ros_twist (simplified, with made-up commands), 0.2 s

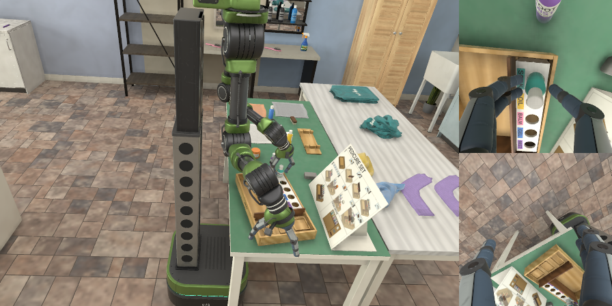R 208 -621 1075, 0 0 -100, -88 47 0, 126, tips 0 -75 146, 12 74 147, -12 74 147. L 341 -11 908, -1 0 -100, 98 20 -1, 41, tips 0 30 145, 12 -29 147, -12 -29 147. Base. Camera 10 -1308 1866, 4 83 -56, 100 -1 7

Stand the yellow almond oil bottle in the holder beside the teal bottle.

right_twist: {linear: {x: 0.000, y: 0.000, z: 0.000}, angular: {x: 0.00, y: 0.00, z: 0.00}}
right_gripper: {position: 0.126}
right_thumb: {thumb_x: 0.000, thumb_y: 0.000, thumb_z: 0.000}
right_index: {index_x: 0.000, index_y: 0.000, index_z: 0.000}
right_middle: {middle_x: 0.000, middle_y: 0.000, middle_z: 0.000}
left_twist: {linear: {x: 0.000, y: 0.000, z: 0.083}, angular: {x: 0.00, y: 0.00, z: 0.00}}
left_gripper: {position: 0.058}
left_thumb: {thumb_x: 0.000, thumb_y: 0.046, thumb_z: 0.000}
left_index: {index_x: 0.000, index_y: -0.044, index_z: -0.005}
left_middle: {middle_x: 0.000, middle_y: -0.044, middle_z: 0.000}
cmd_vel: {linear: {x: 0.000, y: 0.000}, angular: {z: 0.00}}
